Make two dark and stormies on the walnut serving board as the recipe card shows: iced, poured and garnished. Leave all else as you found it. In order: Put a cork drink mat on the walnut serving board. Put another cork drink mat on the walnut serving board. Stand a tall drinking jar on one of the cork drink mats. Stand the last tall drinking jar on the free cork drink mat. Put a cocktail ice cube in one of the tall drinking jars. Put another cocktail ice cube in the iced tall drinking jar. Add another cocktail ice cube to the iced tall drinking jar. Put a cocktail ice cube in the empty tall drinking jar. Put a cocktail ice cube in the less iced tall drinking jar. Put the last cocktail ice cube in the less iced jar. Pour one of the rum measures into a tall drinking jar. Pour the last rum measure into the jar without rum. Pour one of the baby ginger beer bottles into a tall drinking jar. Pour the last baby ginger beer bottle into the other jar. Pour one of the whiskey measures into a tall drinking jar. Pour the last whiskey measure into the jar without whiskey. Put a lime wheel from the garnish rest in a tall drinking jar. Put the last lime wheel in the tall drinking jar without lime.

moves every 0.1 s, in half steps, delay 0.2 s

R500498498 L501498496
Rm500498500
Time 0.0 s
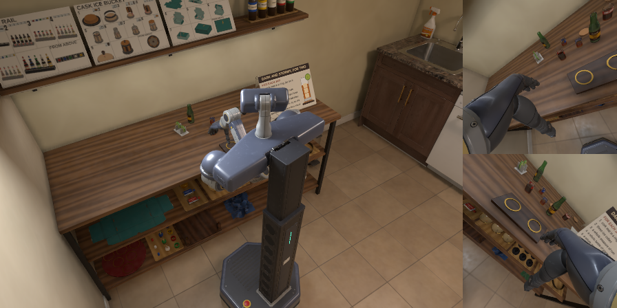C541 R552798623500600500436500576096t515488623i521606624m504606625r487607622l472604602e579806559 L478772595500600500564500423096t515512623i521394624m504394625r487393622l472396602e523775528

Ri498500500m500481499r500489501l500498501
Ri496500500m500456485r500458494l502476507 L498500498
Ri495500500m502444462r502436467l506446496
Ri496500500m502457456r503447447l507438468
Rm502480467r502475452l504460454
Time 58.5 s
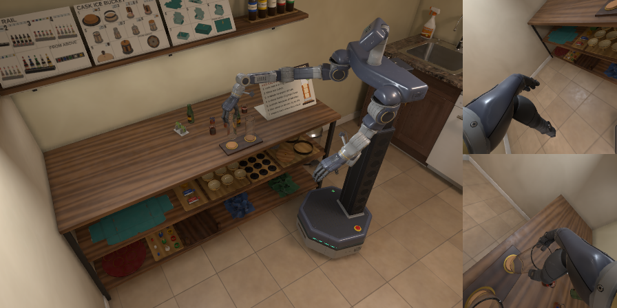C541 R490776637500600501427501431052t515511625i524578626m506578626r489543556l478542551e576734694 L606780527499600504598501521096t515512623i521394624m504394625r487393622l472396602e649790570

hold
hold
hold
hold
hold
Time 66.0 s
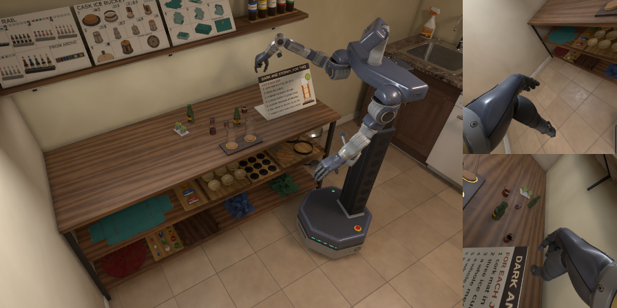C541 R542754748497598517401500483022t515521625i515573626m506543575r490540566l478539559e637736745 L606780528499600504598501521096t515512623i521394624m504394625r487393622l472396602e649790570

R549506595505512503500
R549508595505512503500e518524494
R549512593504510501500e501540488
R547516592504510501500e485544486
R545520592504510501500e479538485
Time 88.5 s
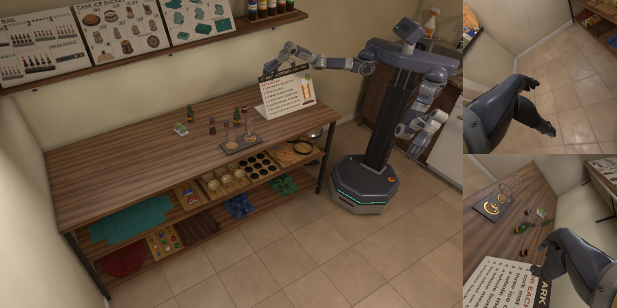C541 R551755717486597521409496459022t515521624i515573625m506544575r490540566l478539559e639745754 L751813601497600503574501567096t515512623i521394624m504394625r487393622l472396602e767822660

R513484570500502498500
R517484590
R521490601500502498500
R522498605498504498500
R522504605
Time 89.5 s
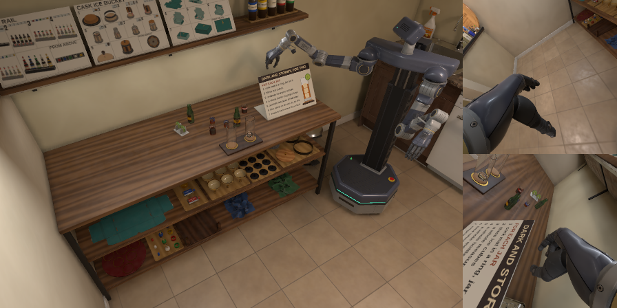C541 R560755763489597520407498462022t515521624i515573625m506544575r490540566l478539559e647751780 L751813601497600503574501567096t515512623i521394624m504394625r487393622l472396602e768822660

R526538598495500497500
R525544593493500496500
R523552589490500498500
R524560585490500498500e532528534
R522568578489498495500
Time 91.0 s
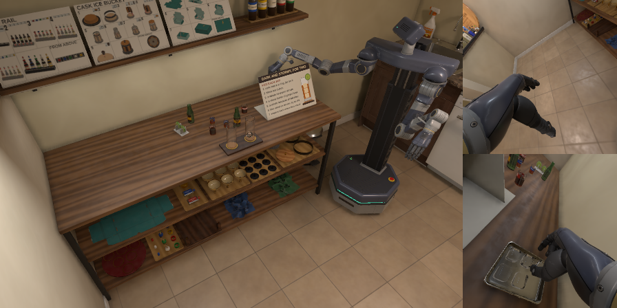C541 R571809812496600498408495462022t515521624i515573625m506544575r490540566l478539559e664777796 L751813601497600503574501567096t515512623i521394624m504394625r487393622l472396602e767822660

R502498498
R502502498
R500512498
R497524497
R497528497
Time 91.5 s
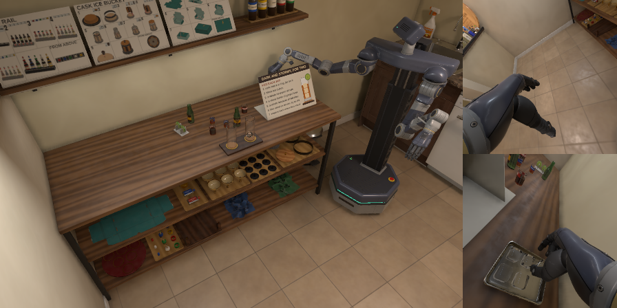C541 R571810812496600498408495462022t515521624i515573625m506544575r490540566l478539559e664778796 L751813601497600503574501567096t515512623i521394624m504394625r487393622l472396602e767822660

R498526498
R500522498
R502516500
R502514500
R502512498
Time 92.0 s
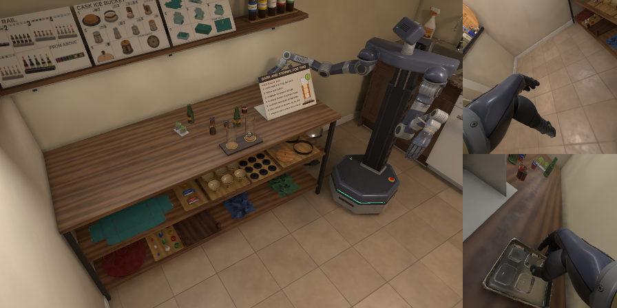C541 R570817811496600498408495462022t515521624i515573625m506544575r490540566l478539559e664780794 L751813601497600503574501567096t515512623i521394624m504394625r487393622l472396602e767822660

R502508498
hold
hold
Rt500504500i500497500
Ri500496500
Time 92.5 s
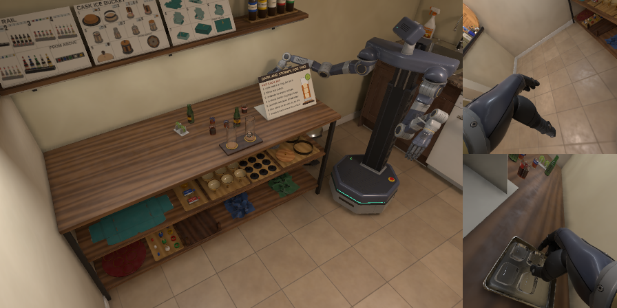C541 R570820811496600498408495462022t515521624i515573625m506544575r490540566l478539559e664781794 L751813601497600503574501567096t515512623i521394624m504394625r487393622l472396602e767822660

Rt500504500i500496500
Rt500504500i500496500
Ri500501500
Rt500499500i500499500
Rt500503499i500494499m500500499r500500499
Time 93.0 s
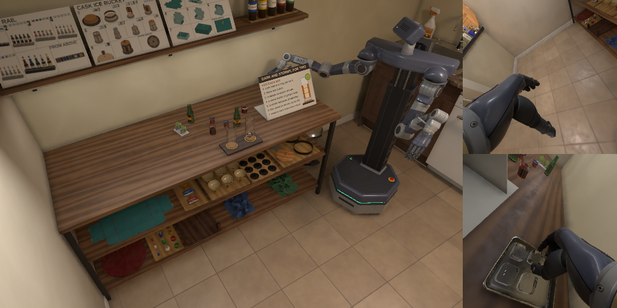C541 R569820811496600498408495462017t515525624i515570626m506544575r490540566l478539559e664781794 L751813601497600503574501567096t515512623i521394624m504394625r487393622l472396602e767822660

Rt500507498i501489497m500500497r500500497l501501497
Rt501511498i502488497
Rm500500497r500500497
Rt501511497i501491498m500500497r500500497l501500498
Rm500500497r500500497l500500498
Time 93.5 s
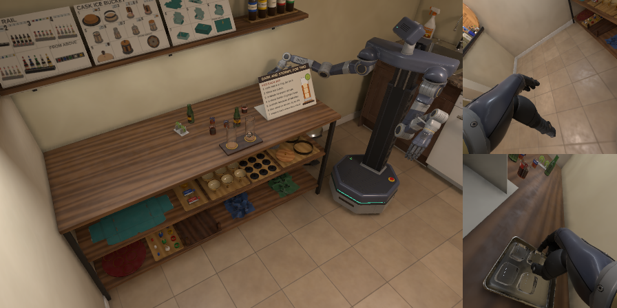C541 R570820811496600498408495462015t515525624i516568625m507544572r490540564l479540557e664781794 L751813601497600503574501567096t515512623i521394624m504394625r487393622l472396602e767822660

Rm500500497r500500497l500500498
R502494500t501510498i501490498m500500497r500500497l500500498
R504476501e500488508
R504454499m500500497r500501497l500501498e499480514
R504430499
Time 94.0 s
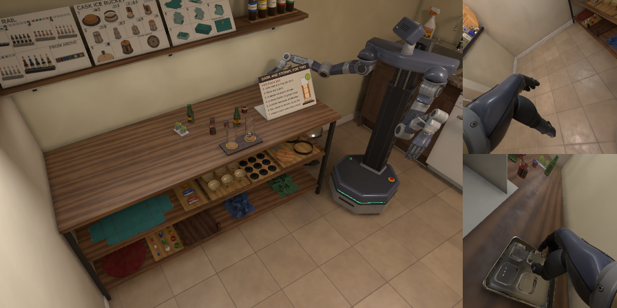C541 R569819811496600498408495462015t515526624i515568625m507544567r490540560l479540554e664780794 L751813601497600503574501567096t515512623i521394624m504394625r487393622l472396602e767822660

R507412497m500500497l500501498
R510398492500504500500
R516394485500506500500m500501498r500501499l500501499
R517398469500506500500
R517404452500506500500
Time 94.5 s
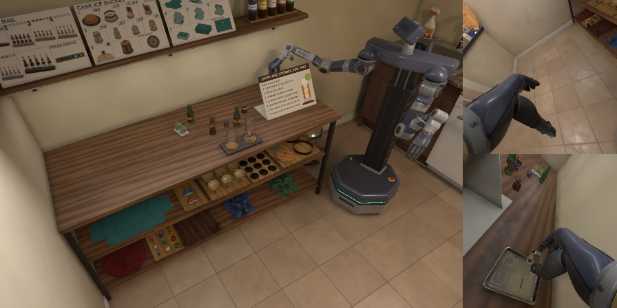C541 R571797810495600498407495464015t515526624i515568625m507544564r490541557l478541552e664774797 L751813601497600503574501567096t515512623i521394624m504394625r487393622l472396602e767822660

R513410439500508500500r499501499e493478503
R509416430498508498500e488472497
R505420423498506498500
R499422420500504500500
R493426419500504500500
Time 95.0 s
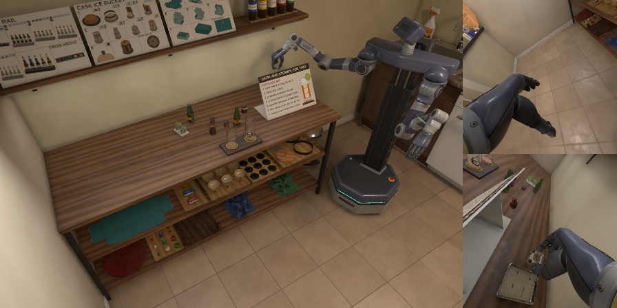C541 R573773795496600499405496470015t515526624i515568625m507545563r490542556l478542551e662768798 L751813601497600503574501567096t515512623i521394624m504394625r487393622l472396602e767822660

R488430415500504500500
R482436414
R476442413
R472448412e467450454
R469456415
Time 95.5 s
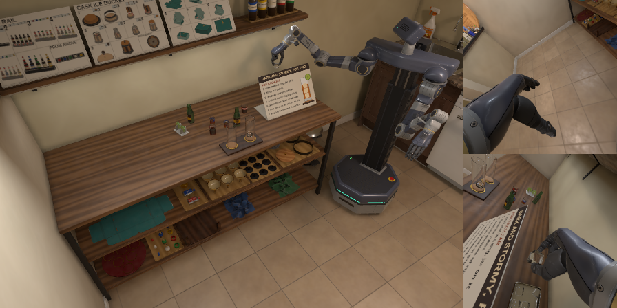C541 R569754772496600499404496473015t515526624i515568625m507545563r490542556l478542551e653757791 L751813601497600503574501567096t515512623i521394624m504394625r487393622l472396602e767822660

R470470430
R477482448
R490492473
R499496494500498502500
hold
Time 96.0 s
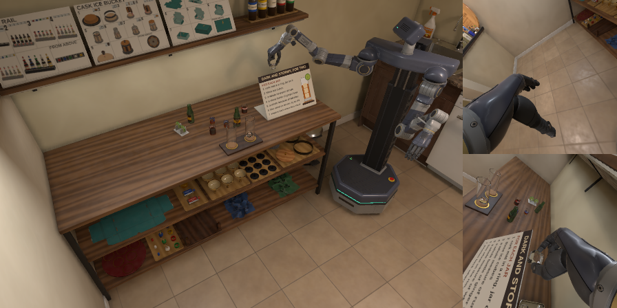C541 R561746753496600499404496473015t515526624i515568625m507545563r490542556l478542551e645746778 L751813601497600503574501567096t515512623i521394624m504394625r487393622l472396602e767822660

hold
hold
B506502502
B515504505
R501498494 B526507508
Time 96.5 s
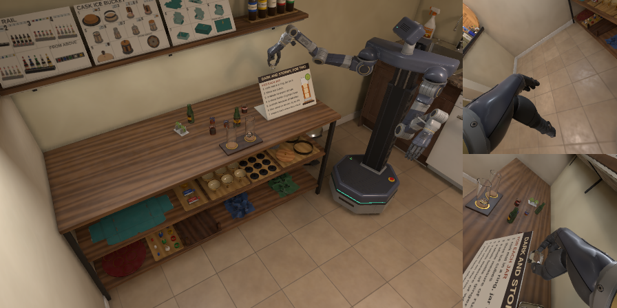C541 R561746753496600499404496472015t515526624i515568625m507545563r490542556l478542551e645746777 L751813601497600502574501567096t515512623i521394624m504394625r487393622l472396602e767822660

B536510511
B544513513
B549515515
B553516517
B555516518
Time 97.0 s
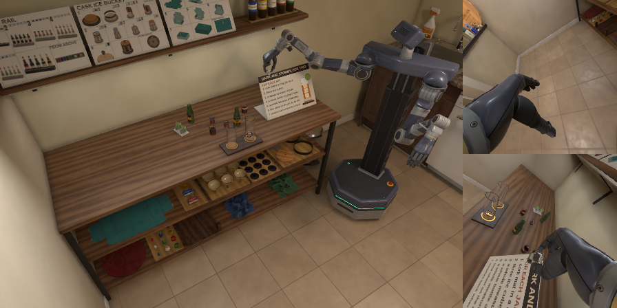C541 R551746729496600498405496468015t515526624i515568625m507545563r490542556l478542551e636746759 L747813584497600502571501570096t515512623i521394624m504394625r487393622l472396602e762822646

B555516517
B552516516
B547514515
B540512513
B531509510
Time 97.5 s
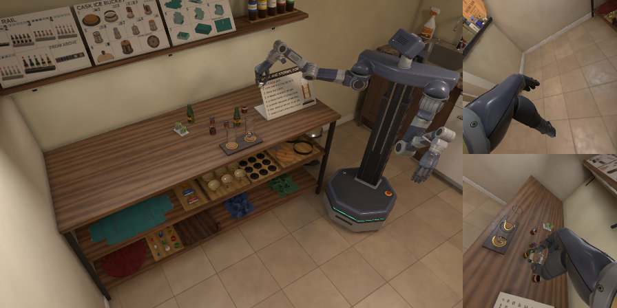C541 R536747687496600499408496462015t515526624i515568625m507545563r490542556l478542551e619745724 L741813556497600502567500575096t515512623i521394624m504394625r487393622l472396602e752822619

B522506507
B511503503
hold
hold
hold
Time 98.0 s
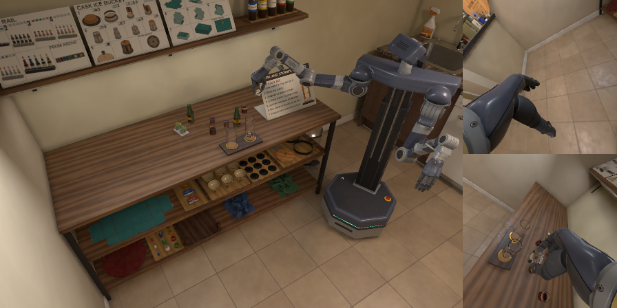C541 R531746670496600499409496460015t515526624i515568625m507545563r490542556l478542551e612746706 L740813544497600502564500576096t515512623i521394624m504394625r487393622l472396602e748822605

hold
hold
hold
hold
hold
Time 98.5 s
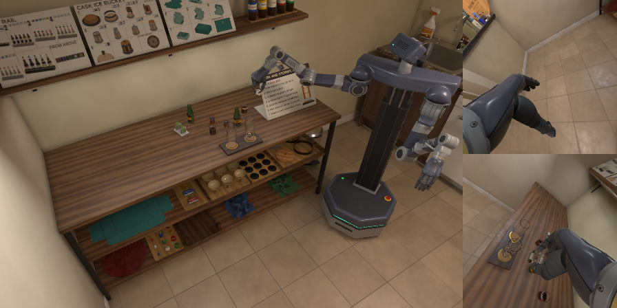C541 R531746670496600498409496460015t515526624i515568625m507545563r490542556l478542551e612745705 L740813544497600502564501576096t515512623i521394624m504394625r487393622l472396602e748822605

R496498483
R484500462500498500500
R470514442
R461534434500498502500
R463560443500498502500
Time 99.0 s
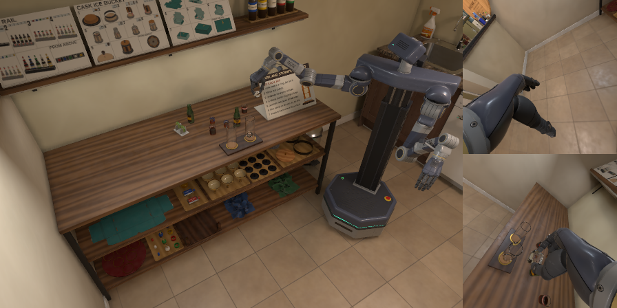C541 R529747665496600498409496459015t515526624i515568625m507545563r490542556l478542551e611744702 L740813544497600502564501576096t515512623i521394624m504394625r487393622l472396602e748822605

R469580463
R480588479
R492582492
R499564496
R502548498e504532511
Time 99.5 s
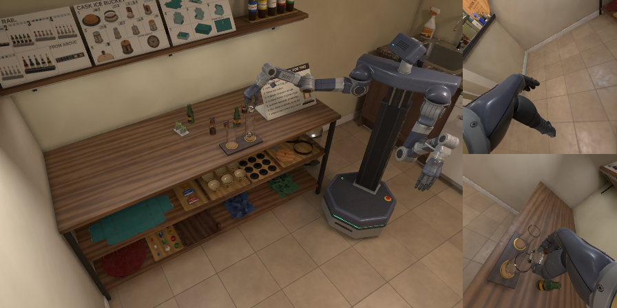C541 R520767654496600498409496458015t515526624i515568625m507545563r490542556l478542551e609750692 L740813544497600502565501576096t515512623i521394624m504394625r487393622l472396602e748822605

R504534501
R504524501
R504514501
R504510501t501508498i501492498r500501500
R504504501t500503500i500497500r500501500
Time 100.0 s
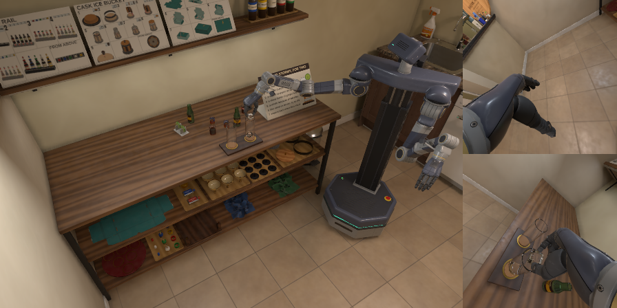C541 R519778653496600498409495458015t515526624i515568625m507545563r490542556l478542551e610759695 L740813544497600502565501576096t515512623i521394624m504394625r487393622l472396602e748822605

Rt500499500i500501500r500499500
Rt500498500i500502500r500499500
Rt500497500i500503500
Rt500496500i500504500m500499502r500500501l500499501
Rt500496500m500499505r500498503l500500503
